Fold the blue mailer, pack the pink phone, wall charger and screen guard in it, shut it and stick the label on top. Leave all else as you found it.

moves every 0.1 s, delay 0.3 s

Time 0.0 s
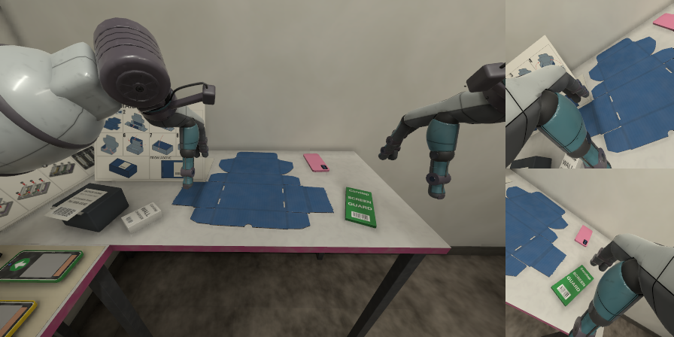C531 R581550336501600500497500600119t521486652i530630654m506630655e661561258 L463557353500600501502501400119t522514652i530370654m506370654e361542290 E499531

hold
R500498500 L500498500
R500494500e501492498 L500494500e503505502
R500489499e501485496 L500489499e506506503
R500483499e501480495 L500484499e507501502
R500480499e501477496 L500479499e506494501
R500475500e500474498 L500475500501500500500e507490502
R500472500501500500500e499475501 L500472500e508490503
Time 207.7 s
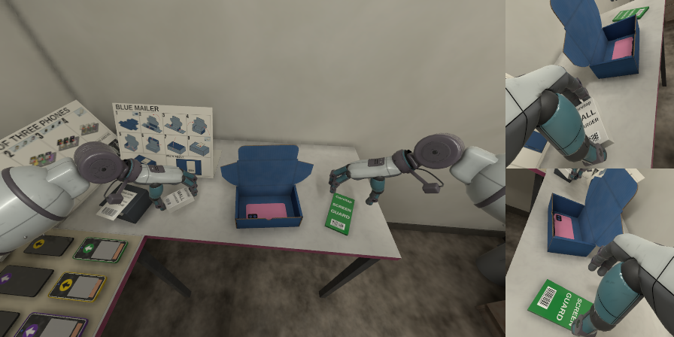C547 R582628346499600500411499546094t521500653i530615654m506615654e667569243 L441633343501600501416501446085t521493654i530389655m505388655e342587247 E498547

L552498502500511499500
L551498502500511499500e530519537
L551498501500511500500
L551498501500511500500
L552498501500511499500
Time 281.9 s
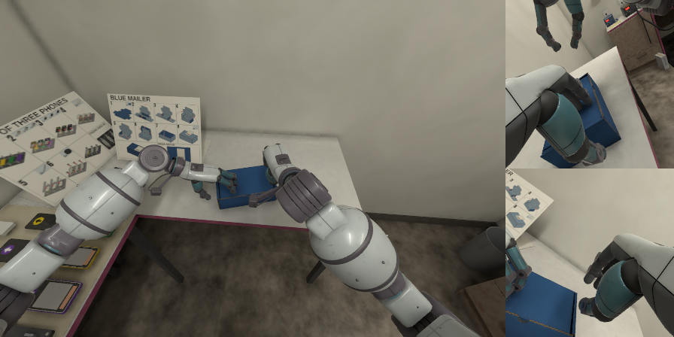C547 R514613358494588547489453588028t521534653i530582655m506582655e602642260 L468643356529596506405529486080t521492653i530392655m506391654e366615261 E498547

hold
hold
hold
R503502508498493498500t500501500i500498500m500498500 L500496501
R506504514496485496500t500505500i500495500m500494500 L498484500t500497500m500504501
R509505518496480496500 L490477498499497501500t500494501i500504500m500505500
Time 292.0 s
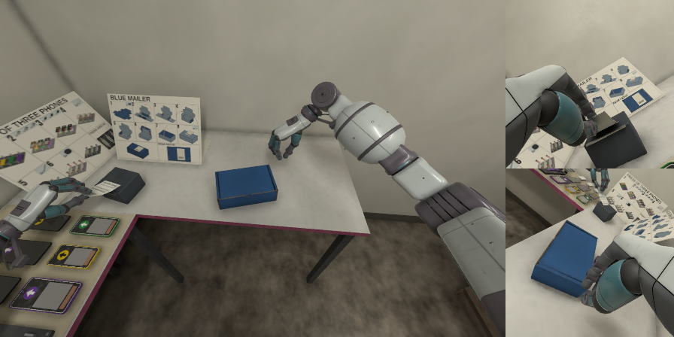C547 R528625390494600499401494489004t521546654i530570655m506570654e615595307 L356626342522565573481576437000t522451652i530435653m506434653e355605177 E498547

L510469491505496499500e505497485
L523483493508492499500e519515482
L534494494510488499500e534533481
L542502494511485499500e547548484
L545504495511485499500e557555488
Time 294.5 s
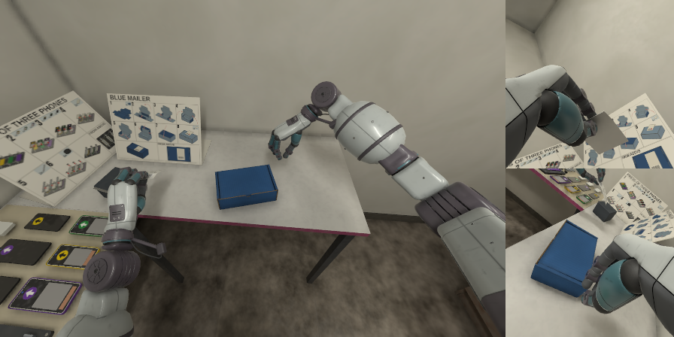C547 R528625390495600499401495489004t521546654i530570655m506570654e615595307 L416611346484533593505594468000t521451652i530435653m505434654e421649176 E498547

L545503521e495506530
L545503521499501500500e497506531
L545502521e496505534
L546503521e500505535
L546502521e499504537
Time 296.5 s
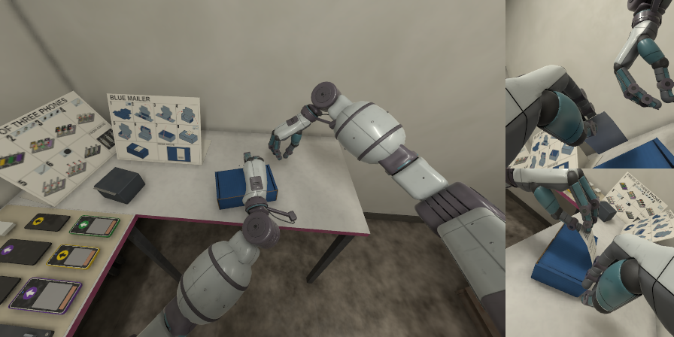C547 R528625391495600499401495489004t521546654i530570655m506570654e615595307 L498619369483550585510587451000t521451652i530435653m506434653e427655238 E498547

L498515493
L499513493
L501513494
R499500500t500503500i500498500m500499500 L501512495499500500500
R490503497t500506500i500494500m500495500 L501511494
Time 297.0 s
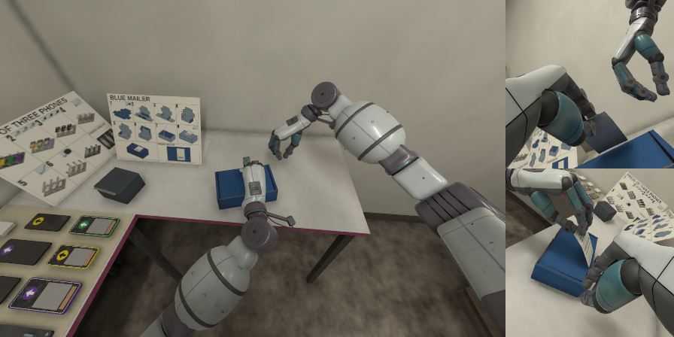C547 R528625390495600499401494489004t521546654i530570655m506570654e615595307 L497624367483550585510587451000t521451652i530435653m506434653e426656235 E498547

R481504494 L501510493498500499500
R475506491t500502499i500498499m501500500 L501510493497500499500
R475505492t501508498i500495498m500498499 L501509493497500499500
R475506492t502515495i499490496m500496498 L502510493497500500500
R475505492t503525490i499483493m500491496 L502510494497500500500
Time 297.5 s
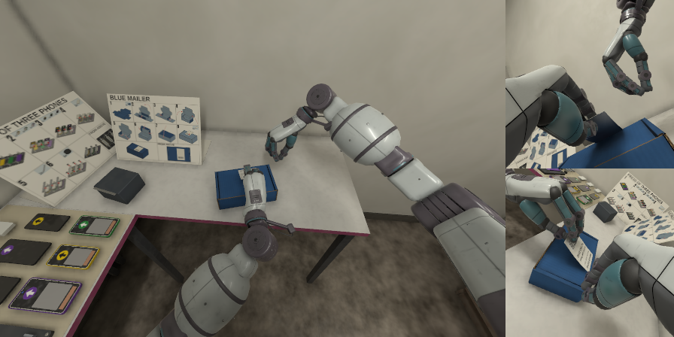C547 R523626389495600499401494489000t521550654i530566655m506566654e613597307 L498630364483552584511586449000t521451652i530435653m506434653e425656230 E498547

R476505492t502518493i499486495m500495498 L501509495497500499500
R476505493t502509497i500492497m500499500 L500508496497500499500
R474506494t501501499i500497499m500502501e489503504 L500505497
R474506495t501500499i500498499e489503505 L500502499499500500500
R475506495 L500501500499500500500
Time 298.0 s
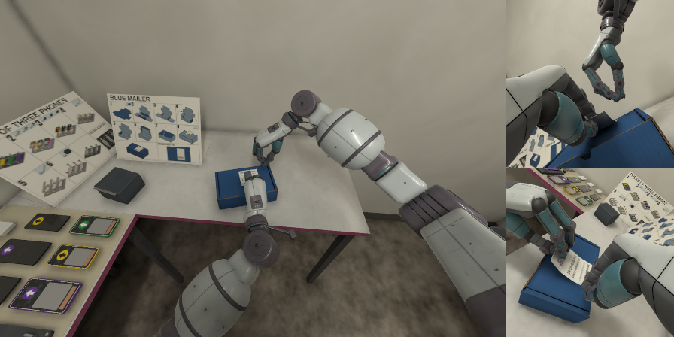C547 R511629385495600499401495489000t520554652i530565655m506563653e608600308 L498635360484556581512583445000t521451652i530435653m506434653e426657227 E498547

R476507495
R479508496
R484511497
R490513498
R495512499
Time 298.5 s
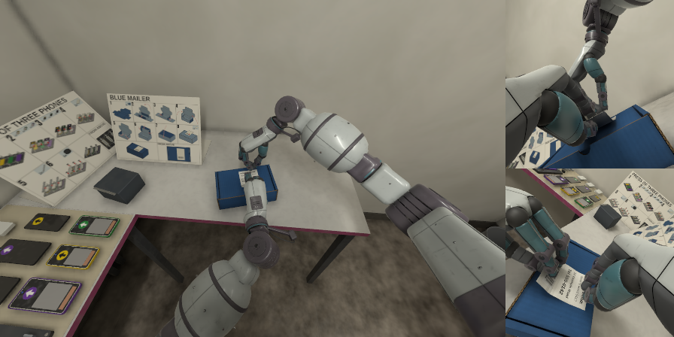C547 R498632382495600499401495489000t521551652i530565655m506565654e602602310 L498636360484558580512582444000t521451652i530435653m506434653e426657226 E498547

R498512499
R499510499
R500506500
Rt501511497i500493498m500497499
Rt503520492i499487494m501494497
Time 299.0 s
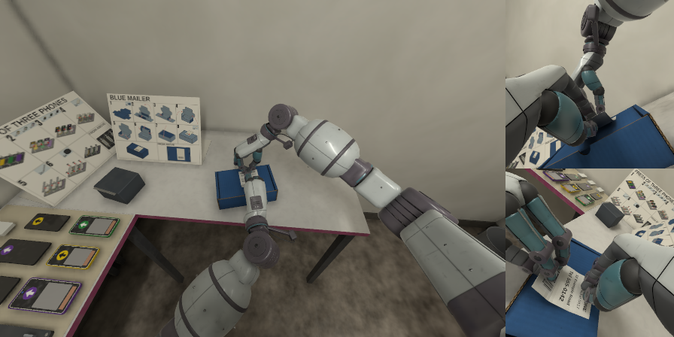C547 R494638381495600499401495489000t521551652i530565655m506565654e598605310 L498636360484558580512582444000t521451652i530435653m506434653e426657226 E498547

Rt503524490i499484493m501493497
R499505499t503522490i499485493
R500501495i499486494
R501498490
R503498486t503521491
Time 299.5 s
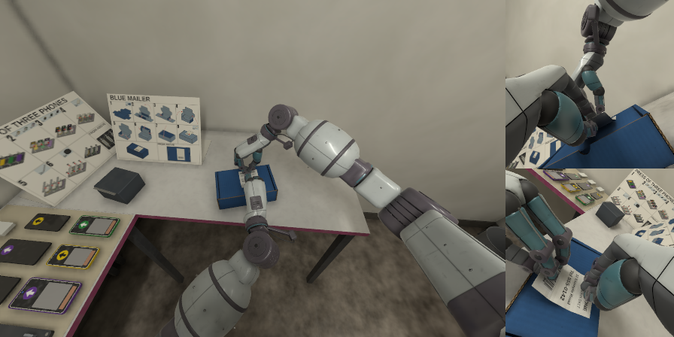C547 R494638381495600499401495489000t520554651i531564654m506563653e598605310 L498636360484558580512582444000t521451652i530435653m506434653e426657226 E498547

R504502485i496486494 L500498500t499496499i500504499m500502499
R503508489 L500497502t500499500i500501500m500501500
R501512494t503521491 L500495504t500501500i500499500m500499500
R500512498t504522491i498486494
Ri498486494 L500497501t501498499i500498500m500498500
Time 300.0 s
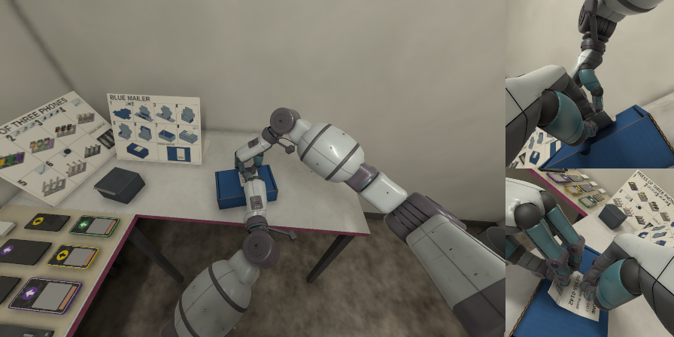C547 R495638376495600499401494489000t520555651i532563654m506563653e602606307 L498636360484558580512582444000t521452652i530435654m506434653e426657226 E498547

Rt505523491 L500499500t501497499m500498500
Lt501499499i500497500m500497500
Lt501503499i500492500m500492500
Lt501505500i500492501m500492501
Lt501506500i500493501
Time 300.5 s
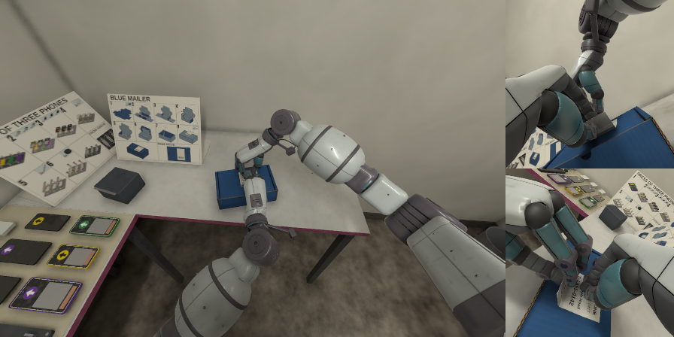C547 R495638375494600499401494489000t519555652i532563654m506563653e602607307 L498635361484558580512582444004t521457653i530433654m506432653e426657228 E498547

Lt501505500
R500512499 Lt501504500i500498500m500499500
hold
hold
hold
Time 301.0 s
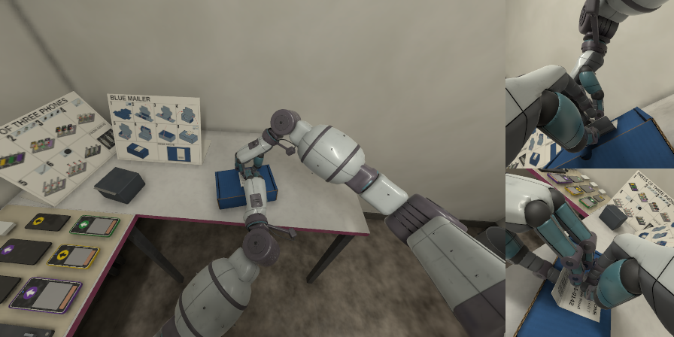C547 R495638375494600499401494489000t519555652i532563654m506563654e602607307 L498634361484558580512582444019t521463652i530424654m506424654e426657228 E498547

Lt501500501
hold
L500501503t501499501
L500501504
hold
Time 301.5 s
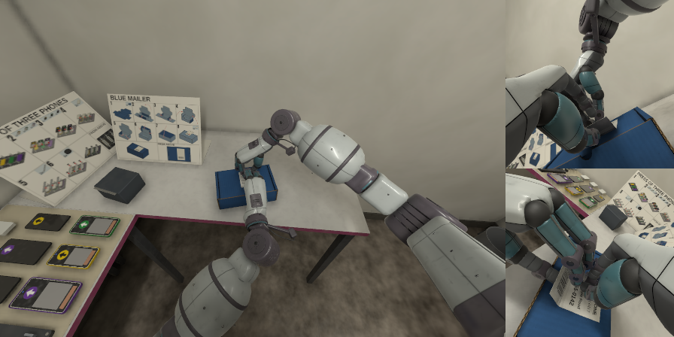C547 R495638376494600499401494489000t519555652i532563654m506563654e602607307 L498634361484558580512582444020t521464653i530423654m506424654e426657228 E498547

hold
hold
L501501499
L501501496t502501500
L501500494t502501500
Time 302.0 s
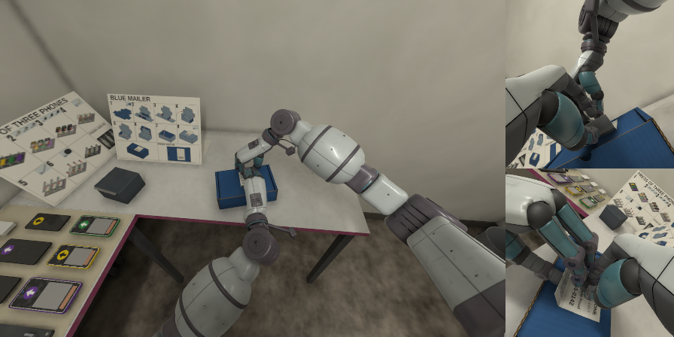C547 R495638376494600499401494489000t519555652i532563654m506563654e602607307 L498634362484558580512582444018t521462653i530423654m506424654e426657228 E498547

L501500494t502499500
L502499493
L502498492t501496499
L503498490t501495499
L503498487
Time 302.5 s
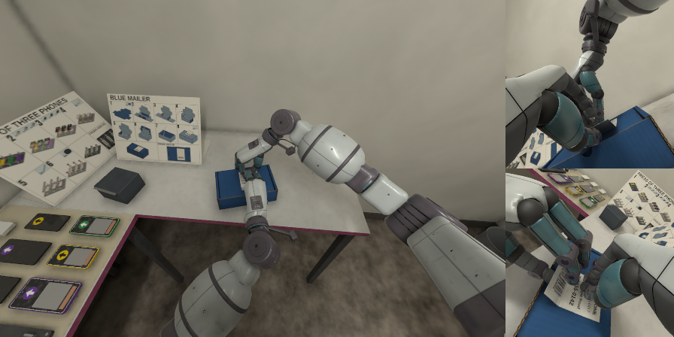C547 R495638375494600499401494489000t520555652i532563654m506563653e602607307 L499635359484558580512582444023t522466654i530423654m506424654e426657226 E498547

Rt504521491 L504497485t500495499
L504496485
L502499492
Lt499499500
Lt499500500
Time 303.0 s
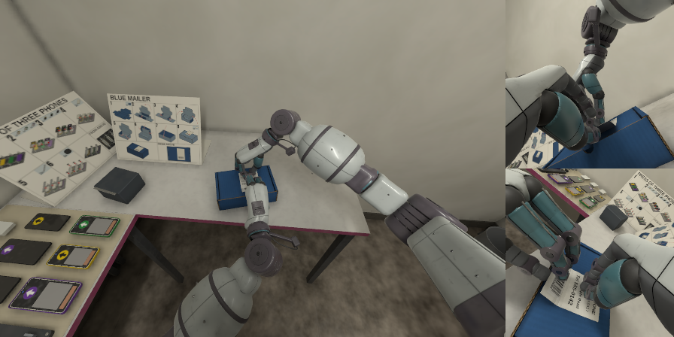C547 R495638375494600499401494489000t520556652i532563654m506563653e602607307 L500634354484557580512582444018t523462653i530423654m506424654e426657223 E498547

hold
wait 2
L495498490t500504500i500496500m500496500e492499494
R501511501 L490494479t500502500i500498500m500498500e485497485
R501505501 L483491474499502500500t500505500i500495500m500495500
R501499500 L476489479498503500500t500507500i500493500m500493500
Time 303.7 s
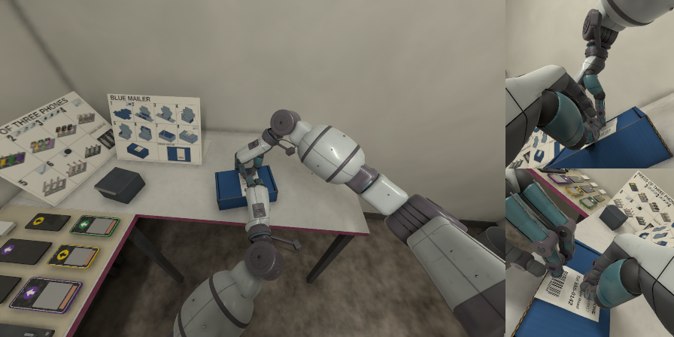C547 R495638375494600499401494489000t520556652i532563654m506563653e602607307 L500634353484557580512582444017t522461653i530423654m506424654e426657222 E498547

R501496495 L465490484496505500500t500510500i500490500m500490500
R503495488t504520492m500495497 L458489488495507500500t500511500i500489500m500489500
R504497481 L454488489495508500500
R504500479t504519492i497486494 L453488489495508500500
R503504482t504517494i497487495m500495498 L453488489494508500500
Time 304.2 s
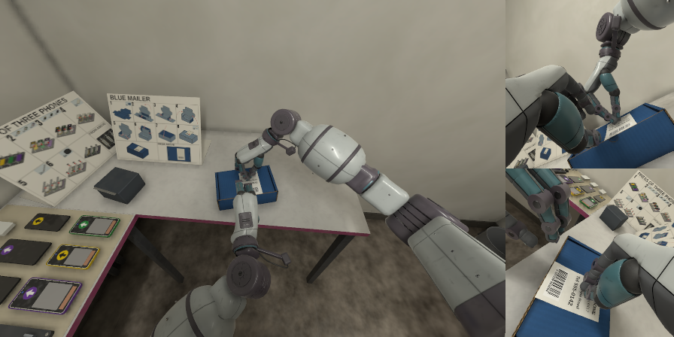C547 R495637374495600499401494489000t520556652i532564654m506563654e603607306 L490629341487560579509580441034t521469653i530415654m506415654e413654213 E498547

R502508487 L453490490494508500500
R501511493t504514495i499488495m501496498 L463492493496506499500
R500512497t504507498i500493497m501498499 L480497497
R501510499t503503499i501496499m500499500 L495500499499500500500
Rt503509496i500492497m500497499
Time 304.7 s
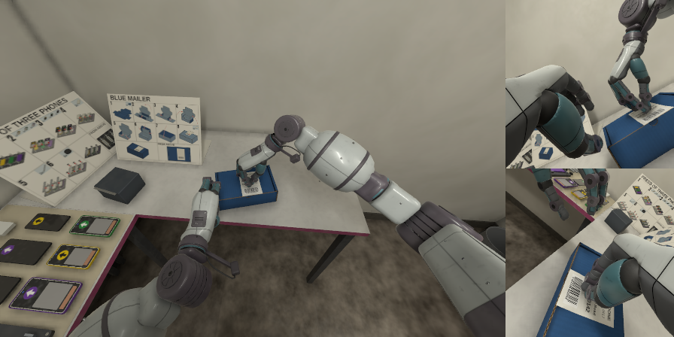C547 R497638365495600499401495489000t519556652i530565655m505564654e608609302 L467624336499567574500574433049t521477653i530407654m506407654e377636210 E498547

hold
Rt503508497
R501509498t504516495i498488495m501495498
R502504497t504518493i498487494m501495497
R502499495t504514495i499489496m501496498
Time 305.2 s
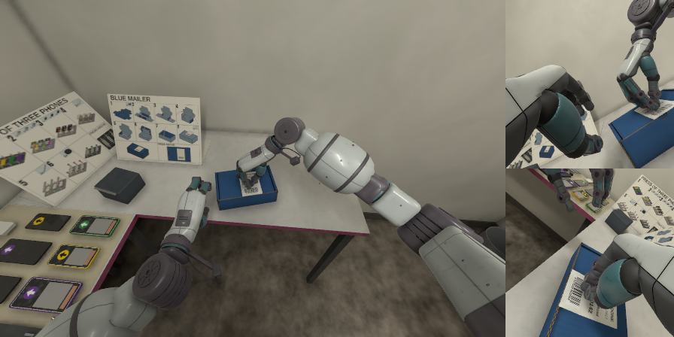C547 R497639365494600499401494489000t519555652i531564655m505564654e608609301 L462623335501569573499573431049t521477653i530407654m506407654e370630209 E498547

R503499490t504509497i500491497m500497499
R503501486t504511496i500490496m500496498e510499494
R502506488t503509497i499492496m500497498
R501509494t503507497i499493497
R500510498t504511496i499491496
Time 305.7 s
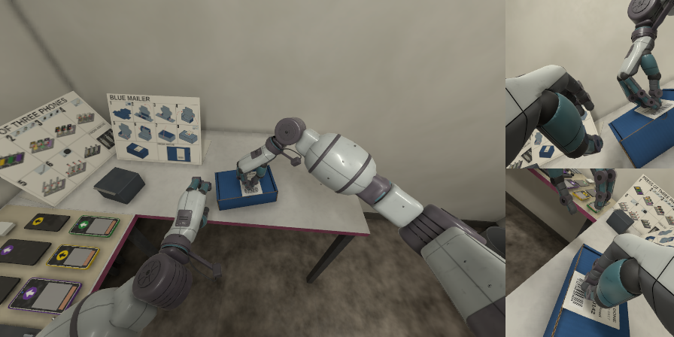C547 R498638362495600499401494489000t519555652i530565655m506564654e610609300 L462623334501569573499573431049t521477653i530407654m506407654e370630208 E498547

Rt505516494i499488495m501495497
Rt506522491i499484493m501493496
Rm501493497
R501508499
R501499499t505520492i498486494m500494497
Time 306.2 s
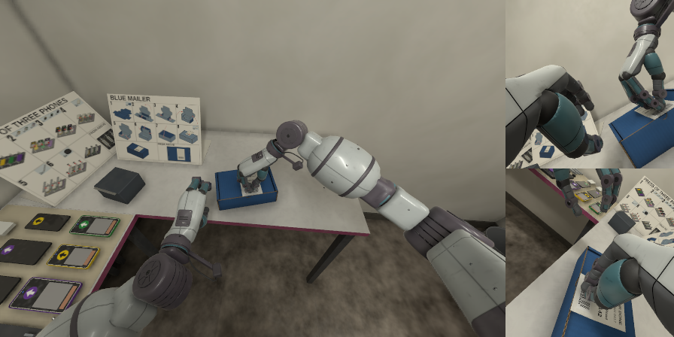C547 R498638360494600499401494489000t519555652i530564654m506564654e612609299 L462623335501569573499573431049t521477653i530407654m506407654e370631209 E498547

R502488499t505518493i498487495
R505478501t504506497i498496498m500503499
R512473503t503484501i499518502m500517501
R523479505t503475502i500526500m499525502
R534483507t503470502i500523500m500519501
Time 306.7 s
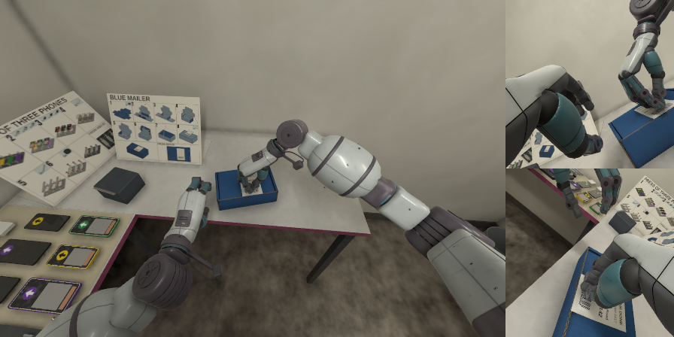C547 R499635359495600499401495489000t519556652i531564655m505564654e613607299 L462622334501569573499573431049t521477653i530407654m506407654e370630208 E498547

R540485509t500478501i500515499m500515500
R542485508
R542485508
R541485508
R541486508
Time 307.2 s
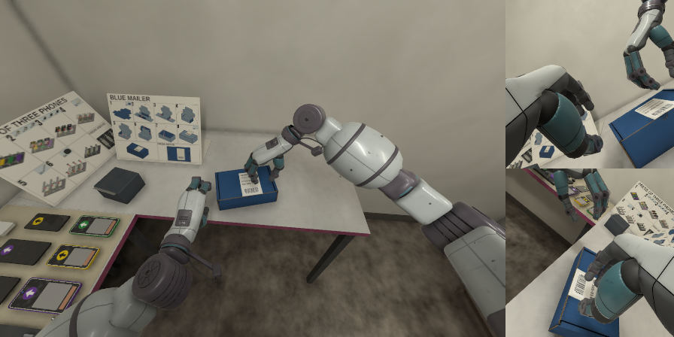C547 R513625363494600499401494489044t522526653i530591655m505590655e622601297 L462622334501569573499573431049t521477653i530407654m506407654e370630209 E498547

R538487508
R524492505e512489496
R509497502
hold
hold
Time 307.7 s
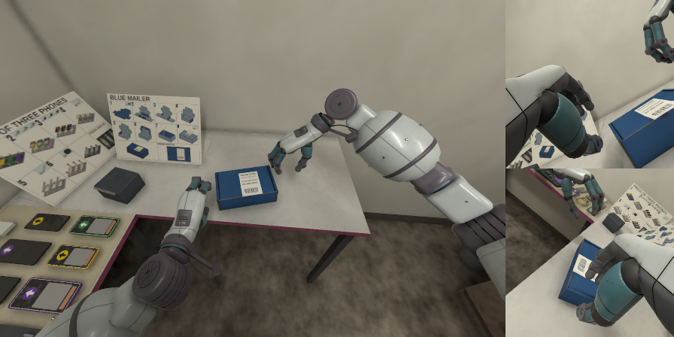C547 R532618366494600499401494489050t521523653i530593655m505593655e631596293 L462622334501569573499573431049t521477653i530407654m506407654e370630209 E498547

hold
hold
hold
hold
hold
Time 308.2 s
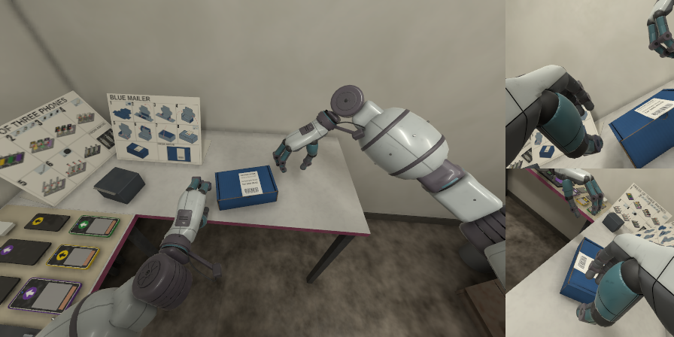C547 R535617367495600499401495489050t521523653i530593655m505593655e632594293 L462622334501569573499573431049t521477653i530407654m506407654e370630209 E498547

hold
hold
hold
hold
hold
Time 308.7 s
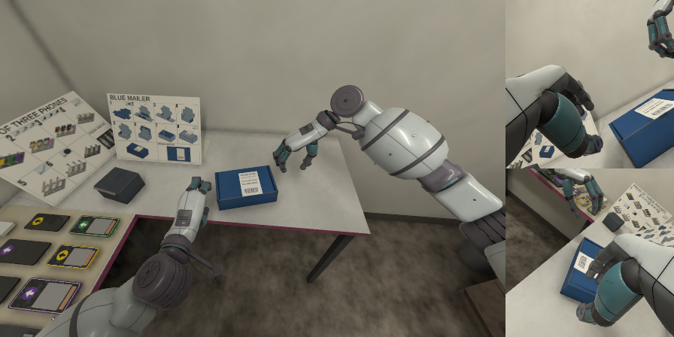C547 R535617367495600499401495489050t521523653i530593655m505593655e632594293 L462622334501569573499573431049t521477653i530407654m506407654e370630209 E498547

hold
hold
hold
